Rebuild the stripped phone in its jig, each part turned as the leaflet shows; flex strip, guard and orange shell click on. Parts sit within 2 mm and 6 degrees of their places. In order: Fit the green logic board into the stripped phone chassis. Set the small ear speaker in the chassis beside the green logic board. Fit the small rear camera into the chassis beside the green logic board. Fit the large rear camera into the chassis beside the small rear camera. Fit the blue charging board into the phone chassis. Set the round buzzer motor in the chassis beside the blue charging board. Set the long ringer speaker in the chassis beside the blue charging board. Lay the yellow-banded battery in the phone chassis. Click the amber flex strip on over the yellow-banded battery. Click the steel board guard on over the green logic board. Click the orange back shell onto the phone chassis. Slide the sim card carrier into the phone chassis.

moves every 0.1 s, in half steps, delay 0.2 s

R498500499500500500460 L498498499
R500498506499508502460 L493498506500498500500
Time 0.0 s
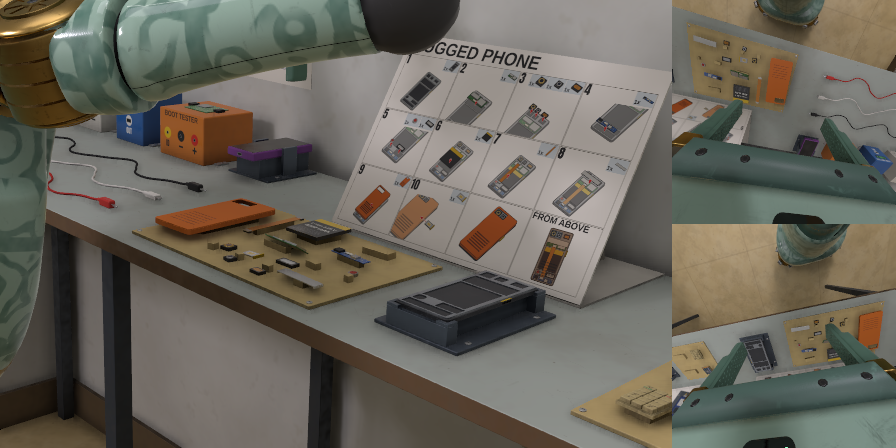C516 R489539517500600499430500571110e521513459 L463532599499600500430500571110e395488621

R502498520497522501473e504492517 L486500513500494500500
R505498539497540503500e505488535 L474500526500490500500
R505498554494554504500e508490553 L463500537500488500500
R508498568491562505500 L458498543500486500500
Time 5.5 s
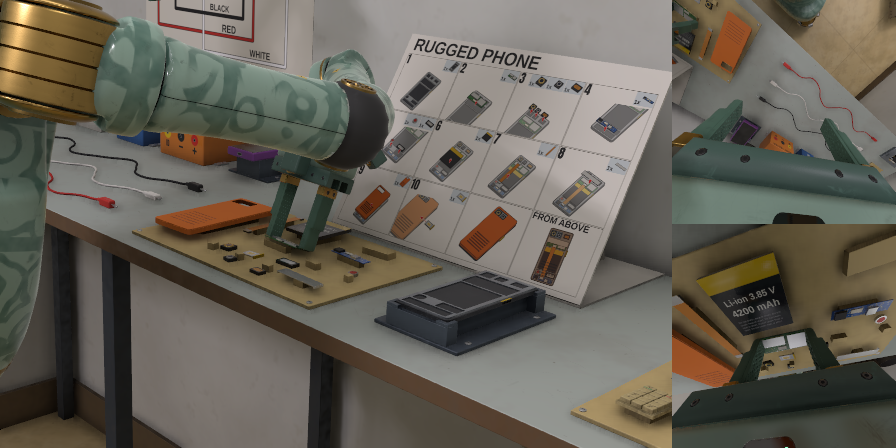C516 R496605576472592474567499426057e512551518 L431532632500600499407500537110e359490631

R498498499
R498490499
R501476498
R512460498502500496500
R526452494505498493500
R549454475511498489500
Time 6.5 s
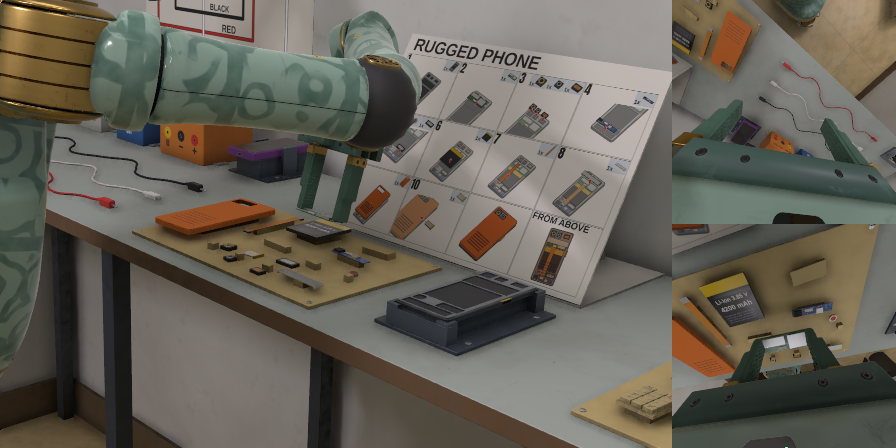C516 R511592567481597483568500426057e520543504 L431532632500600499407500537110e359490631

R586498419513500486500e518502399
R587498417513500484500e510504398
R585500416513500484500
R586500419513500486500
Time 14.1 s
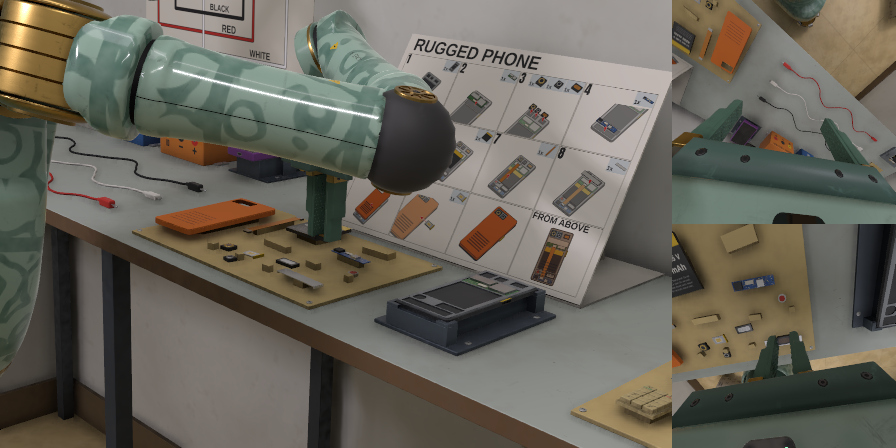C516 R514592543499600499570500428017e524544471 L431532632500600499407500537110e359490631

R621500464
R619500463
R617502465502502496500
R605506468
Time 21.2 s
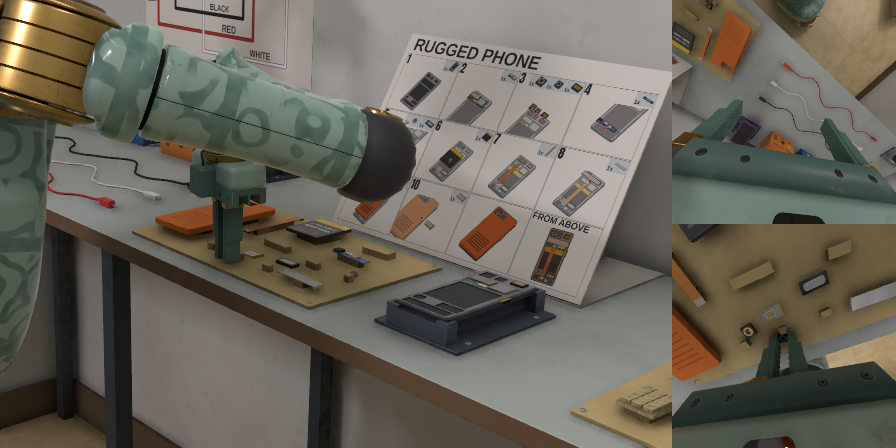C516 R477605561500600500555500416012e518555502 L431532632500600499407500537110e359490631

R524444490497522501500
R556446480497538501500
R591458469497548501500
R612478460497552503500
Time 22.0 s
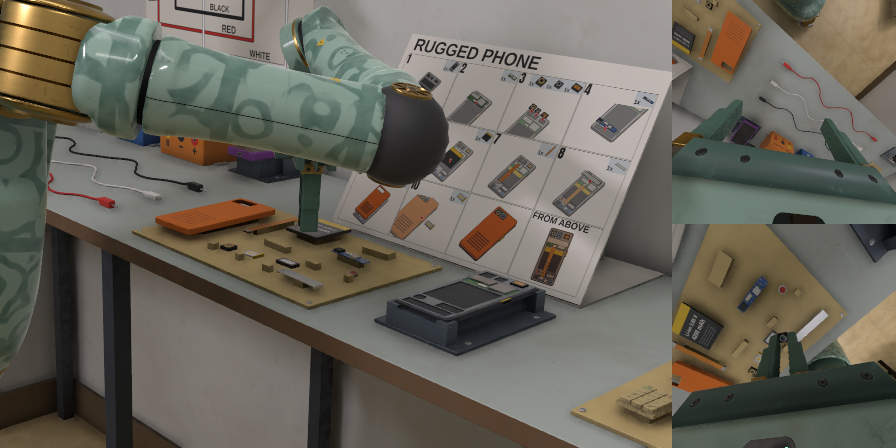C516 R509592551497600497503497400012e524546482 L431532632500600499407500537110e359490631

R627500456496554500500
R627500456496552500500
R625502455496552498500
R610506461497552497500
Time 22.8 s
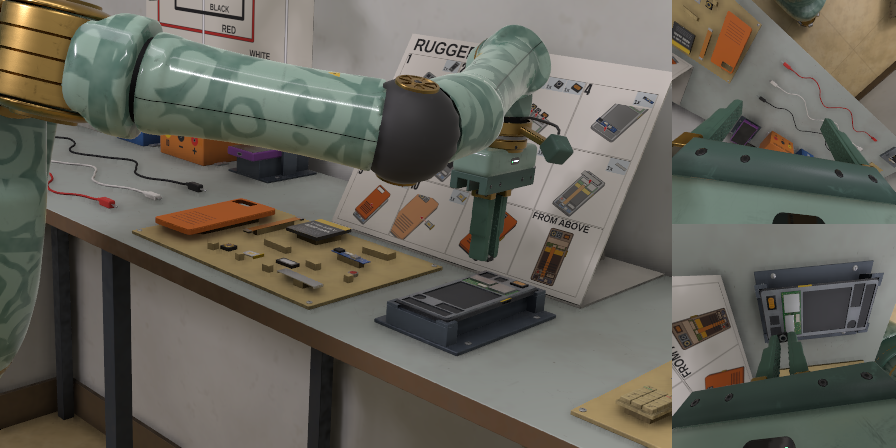C516 R556595534494600494433491426012e525543474 L431532632500600499407500537110e359490631

R503506497501504498500
R500500500
hold
hold
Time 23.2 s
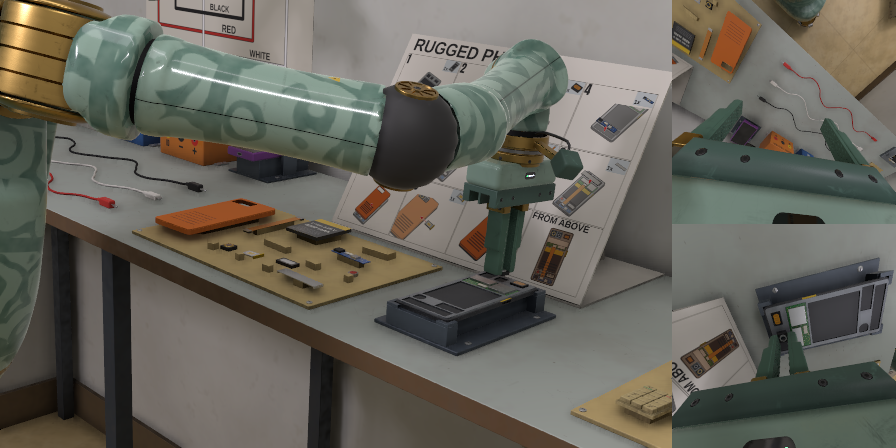C516 R558597534494600494428492431012e524544474 L431532632500600499407500537110e359490631

R499504502
R497508501
R498508499
R500506500
R500504500
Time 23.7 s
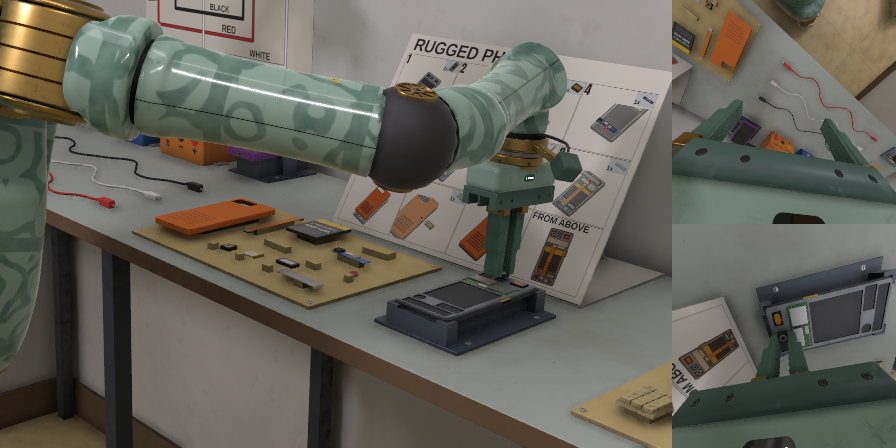C516 R558599534495600494428492431012e524545475 L431532632500600499407500537110e359490631

hold
hold
R498500499500500500504
hold
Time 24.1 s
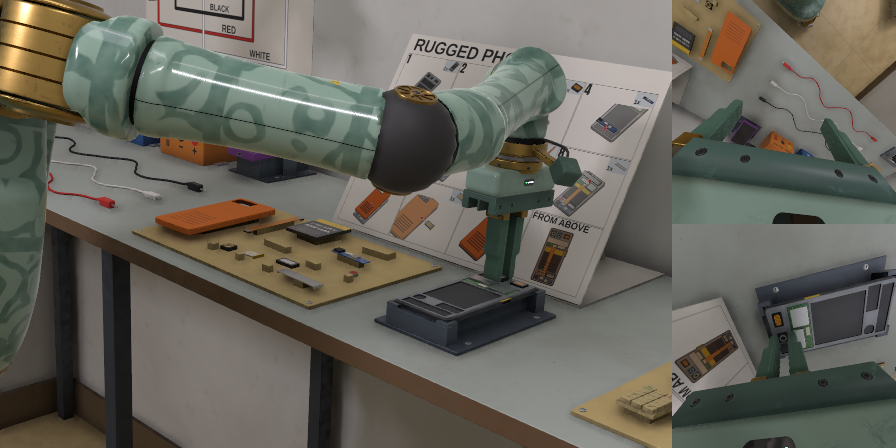C516 R558599534495600494428492431012e524545475 L431532632500600499407500537110e359490631

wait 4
R500492500
R497482501
R481474509
R460472518501498498500
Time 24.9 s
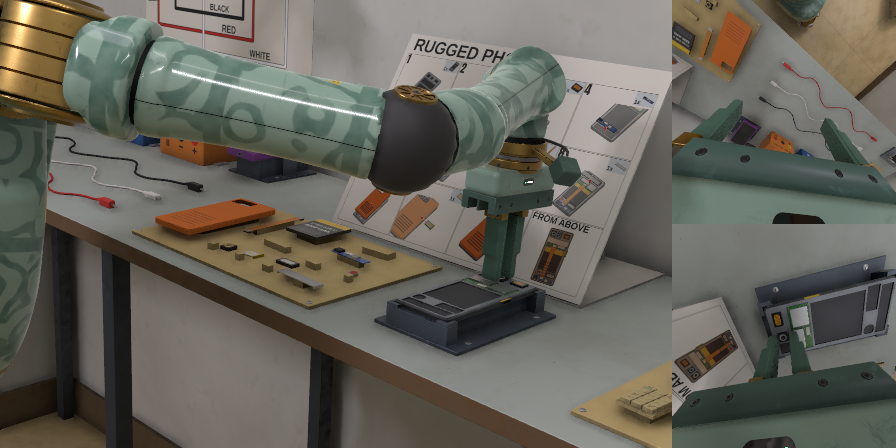C516 R558599534494600494428492431016e524545475 L431532632500600499407500537110e359490631

R435480531
R413488542501498498504e498516510
R399494549501496498500
R394498551e498508525
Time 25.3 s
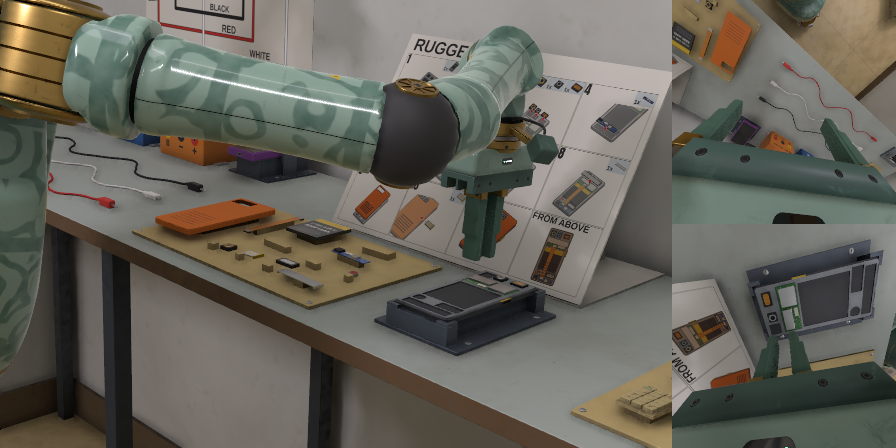C516 R550594538496600494429493430016e524544474 L431532631500600499407500537110e359490631

R391500552502496501500e499506534
R391498552502496501500
R390500551502496501500e496508550
R390500551e493504558
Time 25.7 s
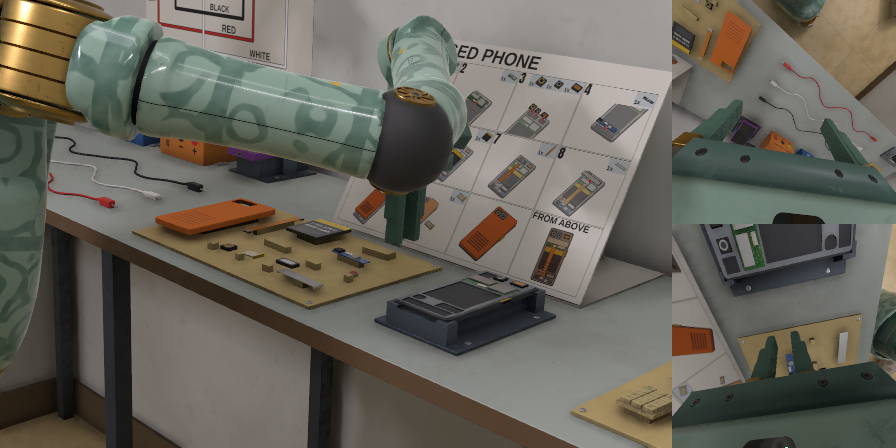C516 R525593550498600495431495428020e524548482 L431532632500600499407500537110e359490631

R391498552503498499500e490508565
R391498552503496499500e487502573
R392502550503496499500e481502577
R395508549e474508578
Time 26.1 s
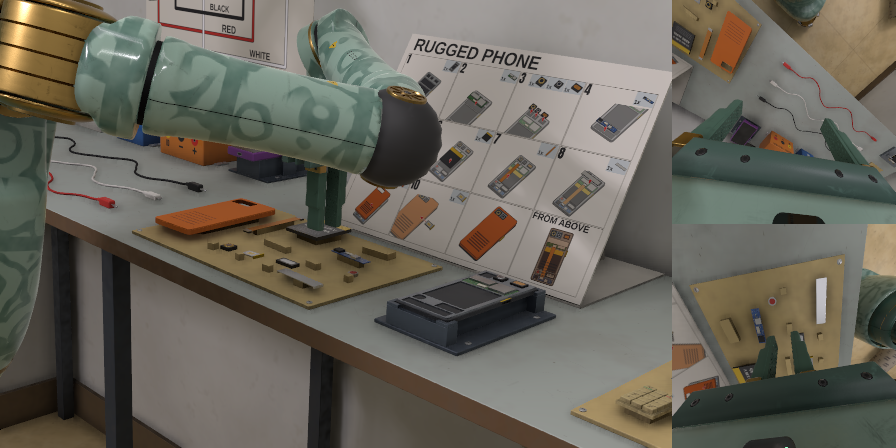C516 R501593561499600497432497427020e522548496 L431532631499600499407500537110e359490631

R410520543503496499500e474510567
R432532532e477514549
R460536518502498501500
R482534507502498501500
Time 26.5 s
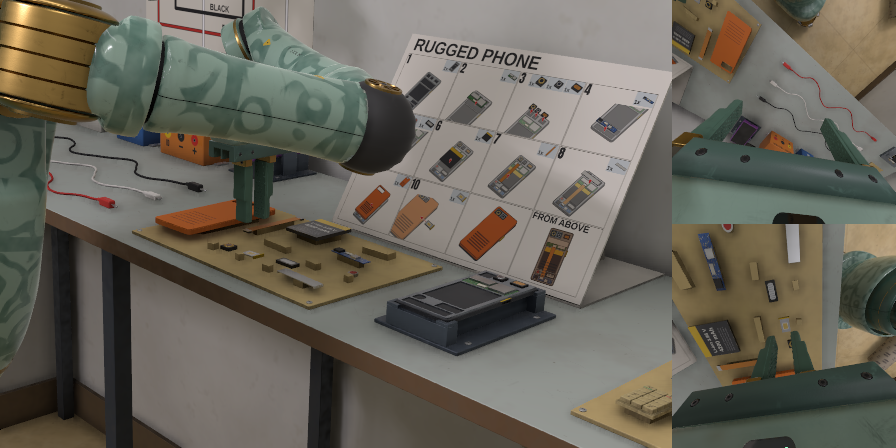C516 R481596571500600498434499425020e516550511 L431532632500600499407500537110e359490631

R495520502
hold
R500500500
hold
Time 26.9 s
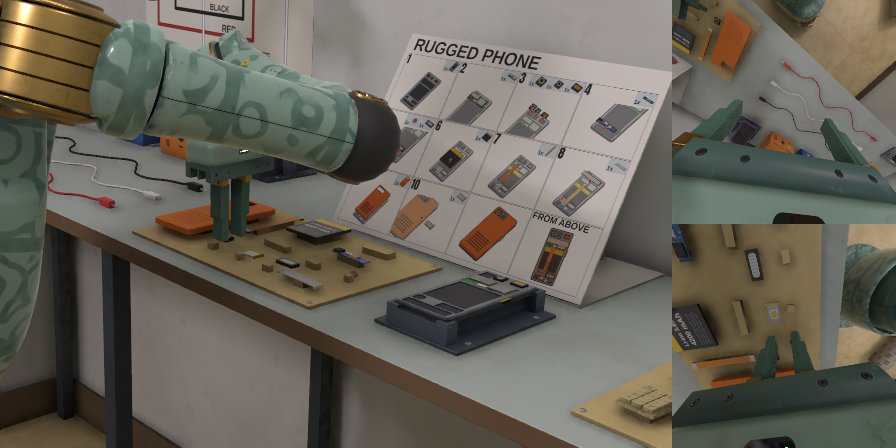C516 R477602573500600499435499424020e515553512 L431532632500600499407500537110e359490631

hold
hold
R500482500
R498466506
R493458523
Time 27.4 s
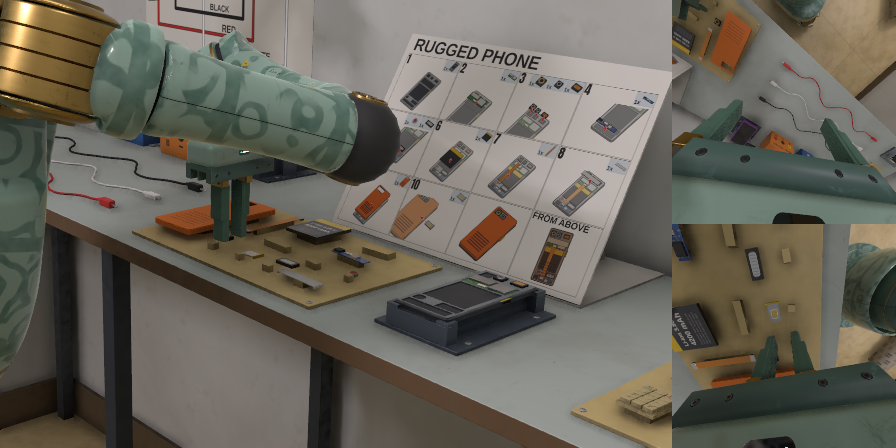C516 R477602573500600499435499424020e515552512 L431532632500600499407500537110e359490631

R489462541
R489494547
R489528541e478506532
R492542525e487508516
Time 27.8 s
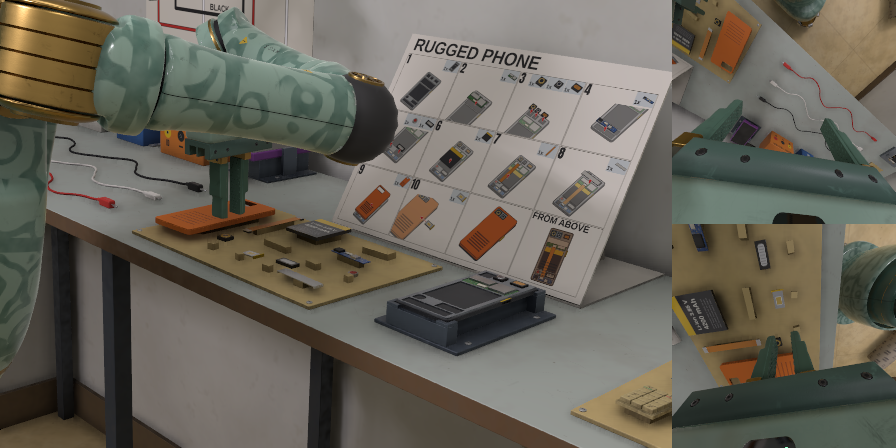C516 R475594579500600499435499424020e512548519 L431532632500600499407500537110e359490631

R496534509
R500518500
hold
hold
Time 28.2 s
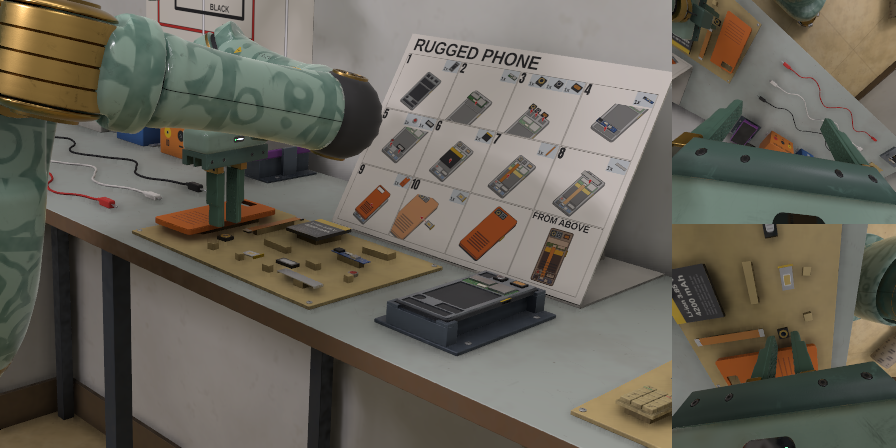C516 R474602583500600499435499424020e510550521 L431532632500600499407500537110e359490631

hold
R498510499
R499518497
R501516498
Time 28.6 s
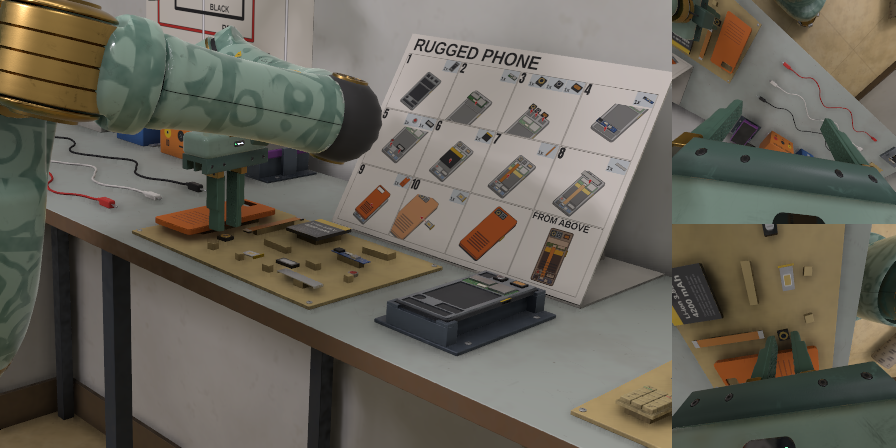C516 R474603583500600499435499424020e510550521 L431532632500600499407500537110e359490631

R500510500
hold
hold
hold
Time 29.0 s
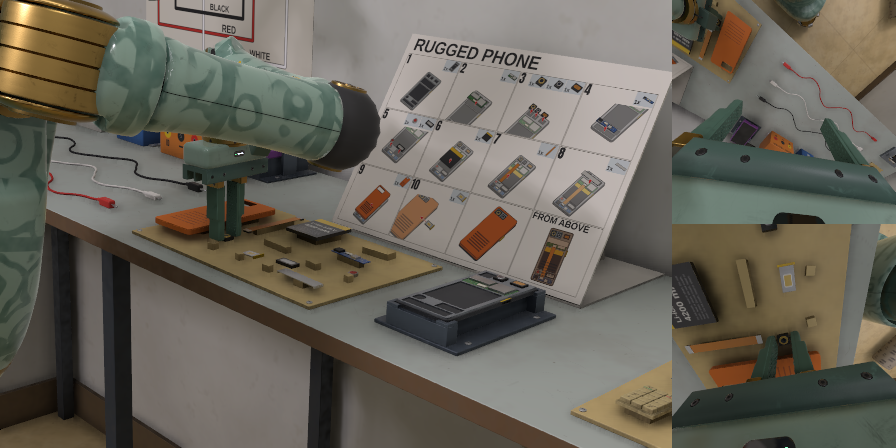C516 R474605583500600499435499424020e510552521 L431532632500600499407500537110e359490631

R501500498500498500492
hold
hold
hold
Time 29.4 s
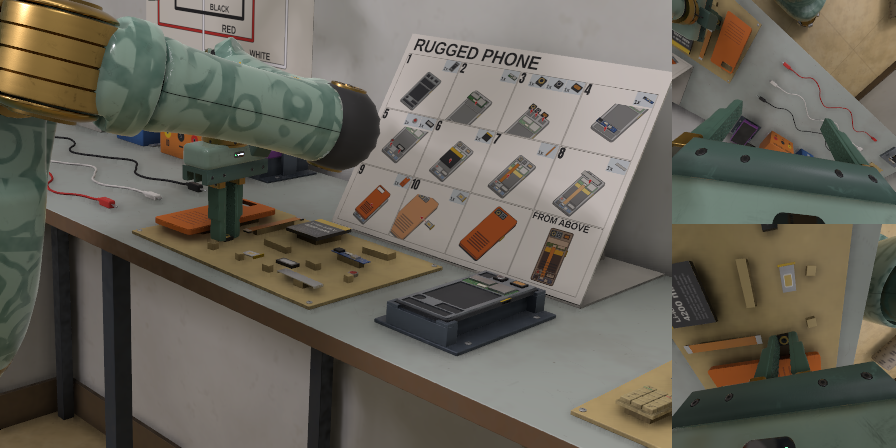C516 R474605583500600499436499423015e510552521 L431532632500600499407500537110e359490631

R498498499500500500496
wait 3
R500488500
R501476498
R509460495500502500500
R521448487
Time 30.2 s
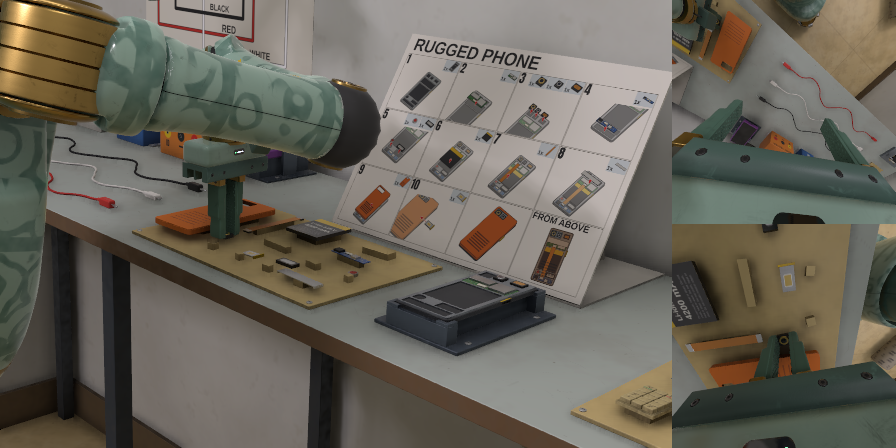C516 R474603583500600499436499423015e510551521 L431532632500600499407500537110e359490631

R547448472499502502500
R575458456499504502500
R596476443497504501500
R604490438497502501500
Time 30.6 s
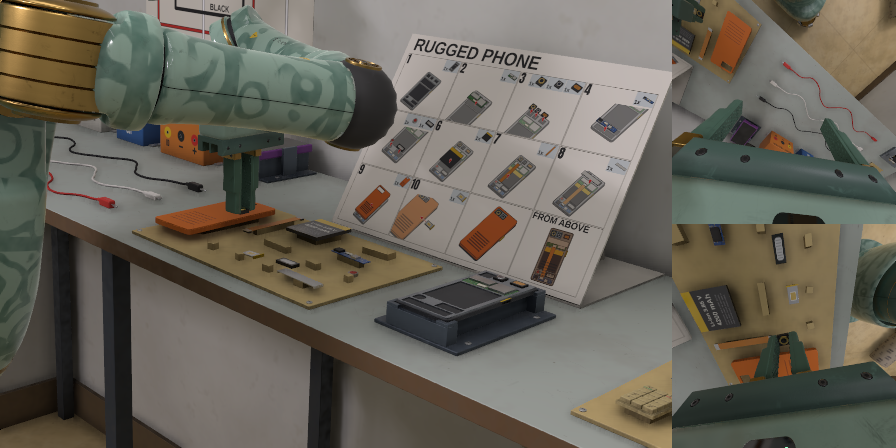C516 R484593578499600499434499425015e516544513 L431532632500600499407500537110e359490631

R607498436497502501500
R609500437497504501500
R609500437497504501500
R609498437497504501500
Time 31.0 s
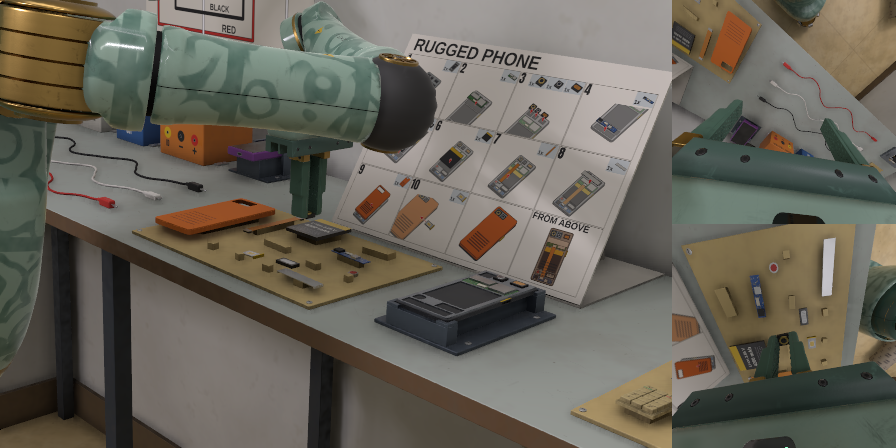C516 R507592565498600497433496426015e523541495 L431532632500600499407500537110e359490631

R609498437497504501500
R608498435497504501500
R608500435498504499500
R606502438498504499500
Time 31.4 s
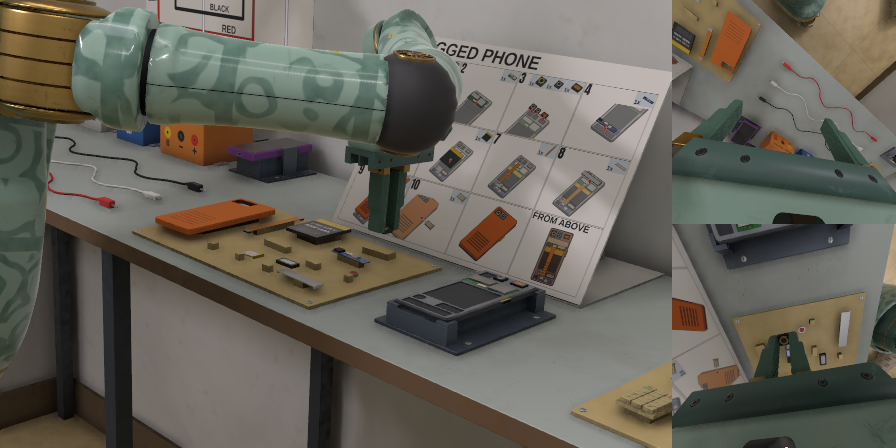C516 R531592551496600495431494428015e525538481 L431532632500600499407500537110e359490631

R594506446
R576512454498502499500
R550518469498504499500
R527522481
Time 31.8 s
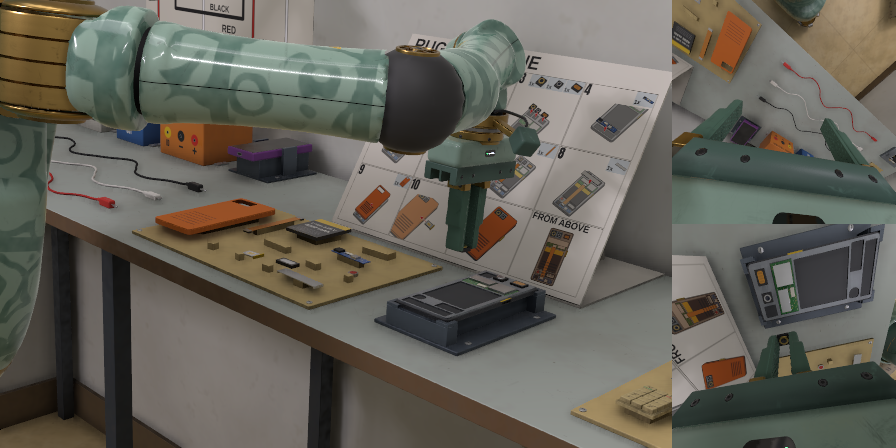C516 R551594539495600494429492430015e525537476 L431532632500600499407500537110e359490631

R512516492
hold
R497498501
hold
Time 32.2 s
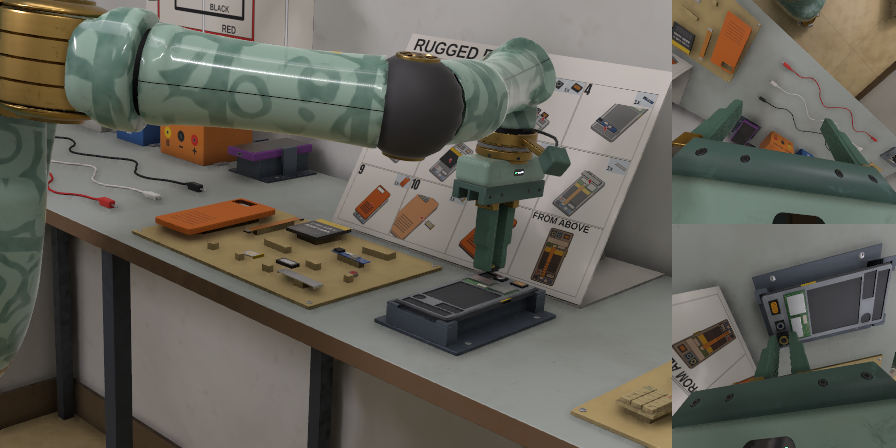C516 R556597536495600494428492431015e525538475 L431532632500600499407500537110e359490631

hold
R500504500
R498508499
R498510499
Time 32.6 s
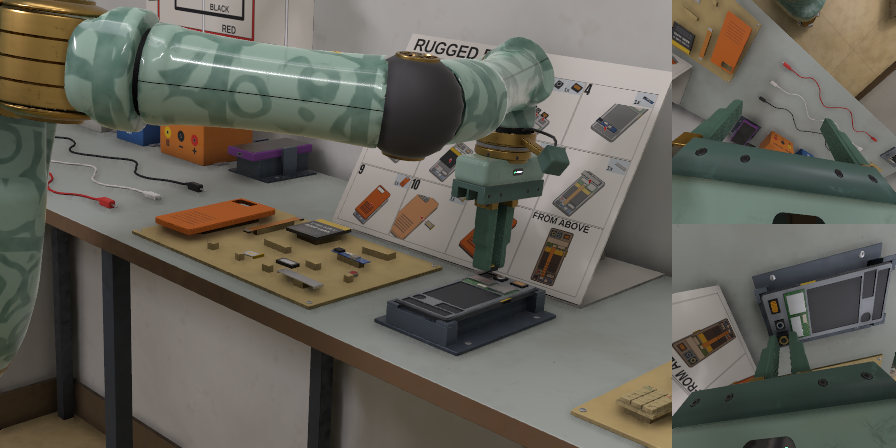C516 R555598537495600494428492431015e525538475 L431532632500600499407500537110e359490631

R498508499
hold
hold
R498500499499500502510
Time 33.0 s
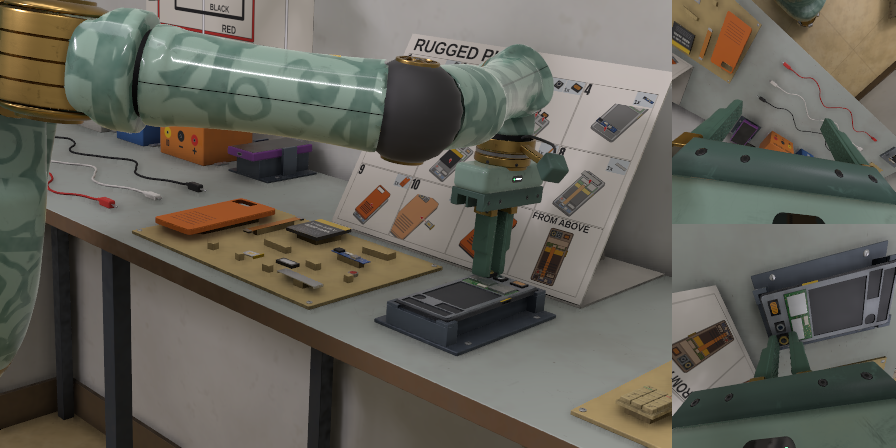C516 R555599537495600494428492431015e525539475 L431532632500600499407500537110e359490631

R498500499499500502504
hold
hold
hold
hold
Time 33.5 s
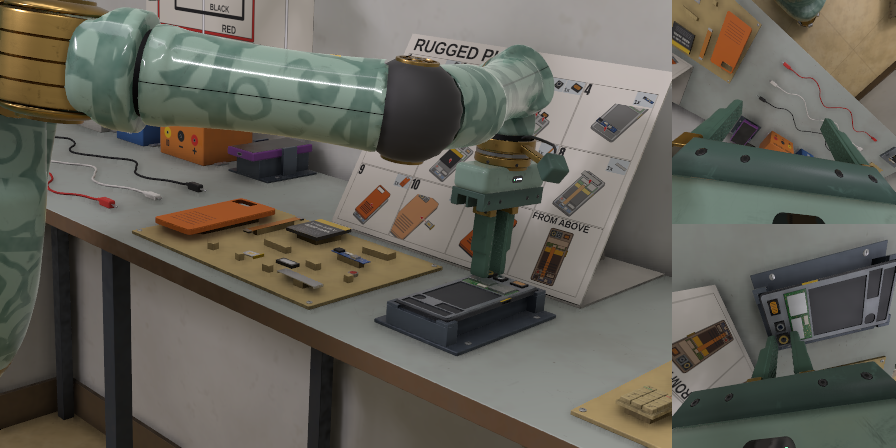C516 R555599537494600493428491431019e525539476 L431532632500600499407500537110e359490631

R500492500
R497484501500498500500
R487476510500486500500
R474474520502470501500
R455480531502452501500
R439486542502440501529
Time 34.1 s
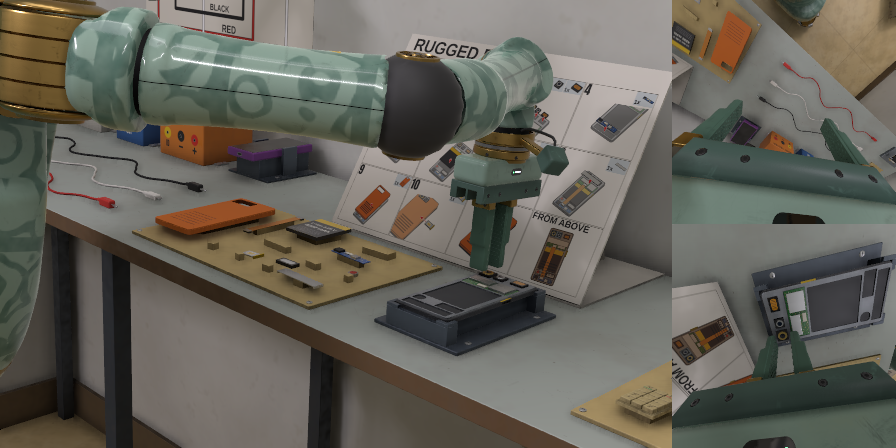C516 R553596538495600493433492426019e525537476 L431532631500600499407500537110e359490631

R430492549504434502500
R424496551504432502500
R423498550504432502500
R423500550504434502500
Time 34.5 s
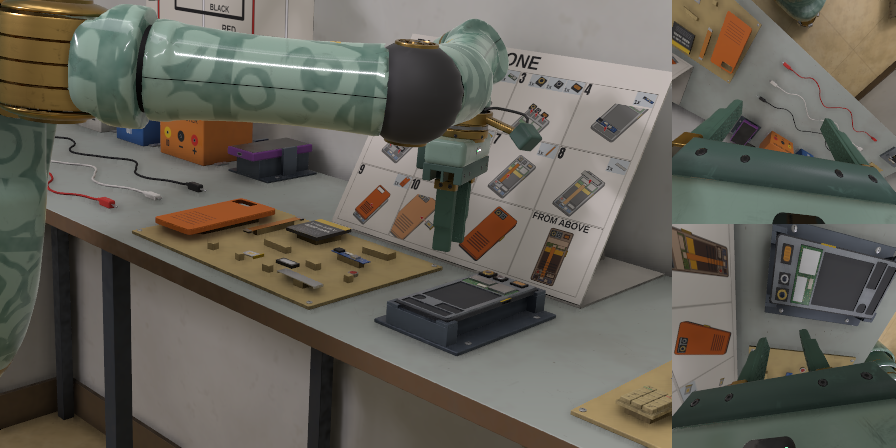C516 R540593547496600494473493404048e525535481 L431532632500600499407500537110e359490631

R424504551504434500500
R427510550504432500500
R436518543504432500500
R452526532506436500500
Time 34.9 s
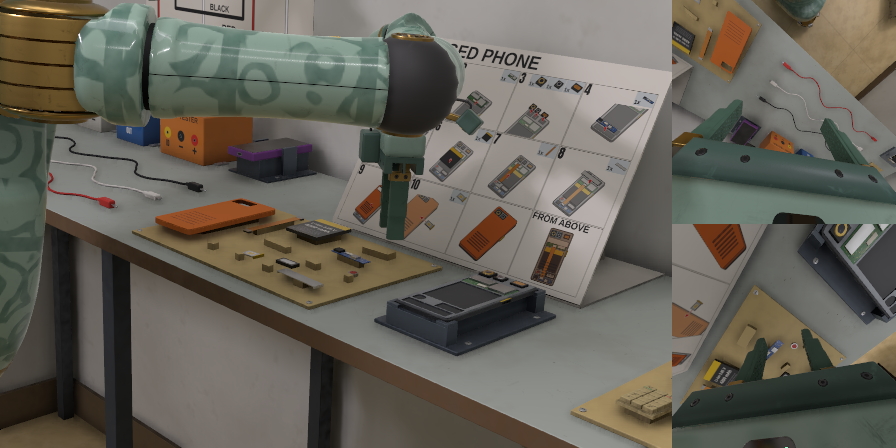C516 R524594558499600495523495403048e525535490 L431532632500600499407500537110e359490631

R471528518506448500500
R486526507504462500500
R497514503503480499500
hold
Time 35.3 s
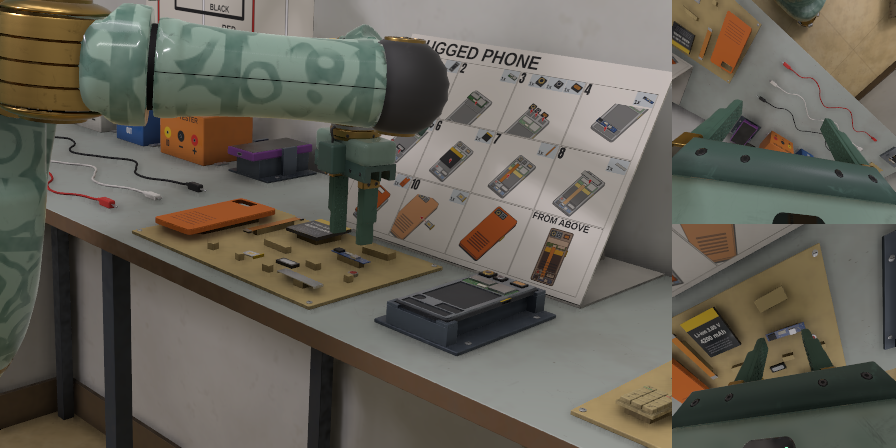C516 R515600564500600498562499421048e524537493 L431532632500600499407500537110e359490631

hold
hold
R498508499
R500514500
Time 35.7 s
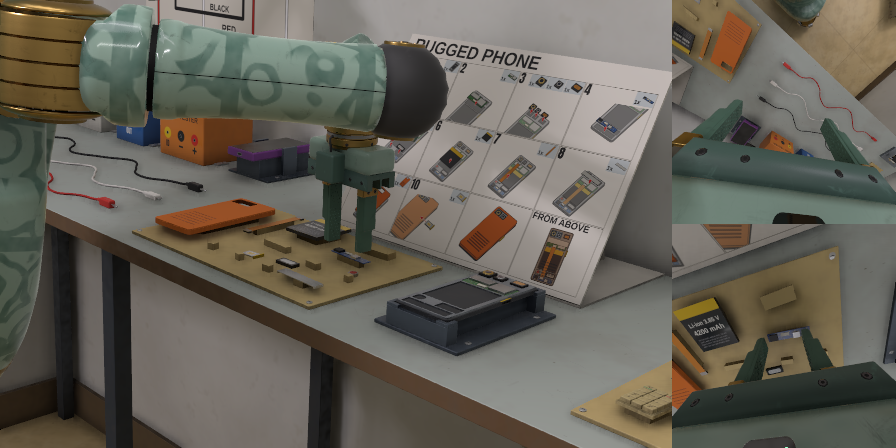C516 R515601565500600499566499425048e524538493 L431532632500600499407500537110e359490631

R501514498
R499510497
R498504499
hold
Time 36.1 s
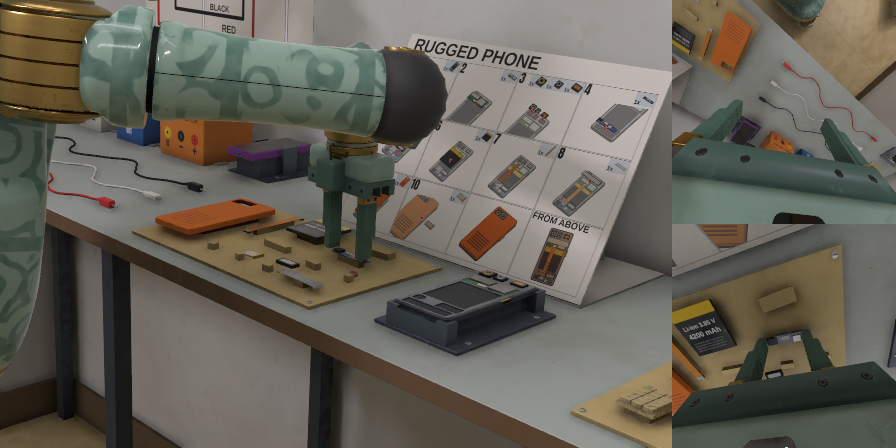C516 R515604564500600499566499425048e524539493 L431532632500600499407500537110e359490631

hold
hold
R500498500500500500493
hold
R498500499500500500496
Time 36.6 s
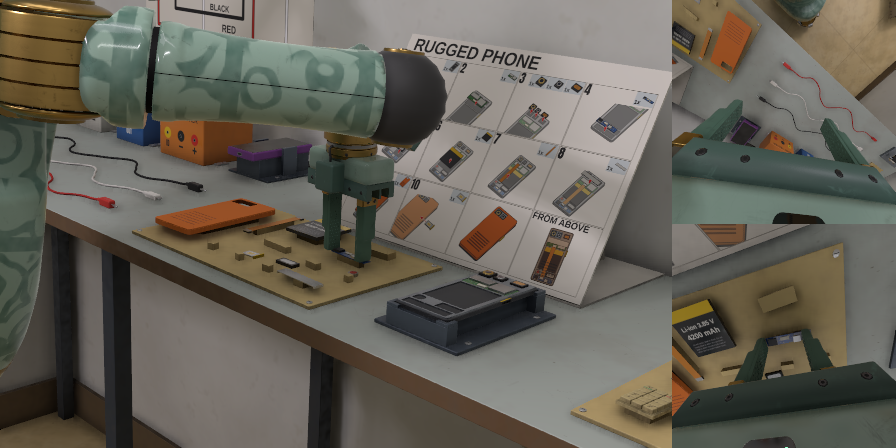C516 R515604565500600499566499425044e524539494 L431532632500600499407500537110e359490631

hold
hold
R501500498
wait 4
R500490500
R499476497
